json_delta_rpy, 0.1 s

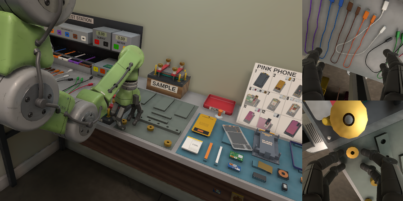R 457 -125 18, 0 0 -100, 97 -26 0, 35, tips 18 -25 147, 18 25 147, -18 25 146, -18 -25 147. L 496 480 145, 0 0 -100, 50 -87 0, 126, tips 18 74 147, 18 -74 147, -18 -74 147, -18 74 147. Base. Camera -122 -545 498, 77 43 -46, 54 -84 11

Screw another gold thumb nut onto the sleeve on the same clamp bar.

{}
